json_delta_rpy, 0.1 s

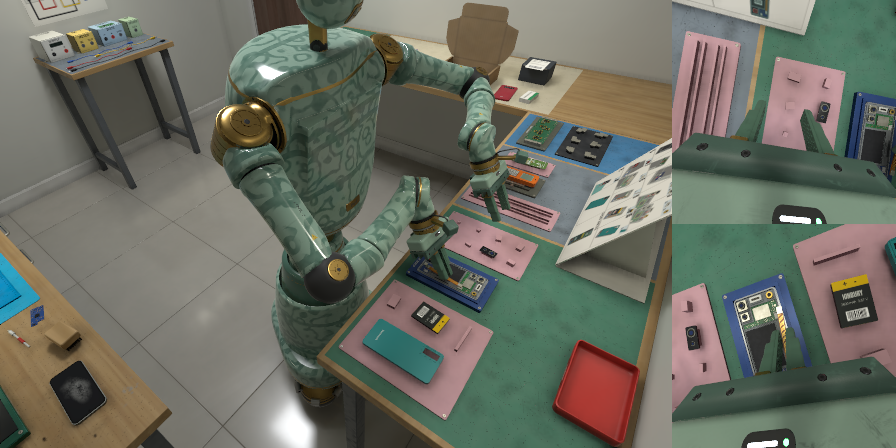R 440 -31 42, 53 -6 -85, -10 -99 0, 7. L 474 209 80, 50 -3 -87, -4 -100 1, 50. Base. Camera 629 -642 752, -48 57 -67, 79 61 -4

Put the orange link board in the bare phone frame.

{"right": {"position": {"x": -0.3, "y": -0.2, "z": -0.8}, "rotation": {"roll": -0.2, "pitch": -0.1, "yaw": 0.9}}}
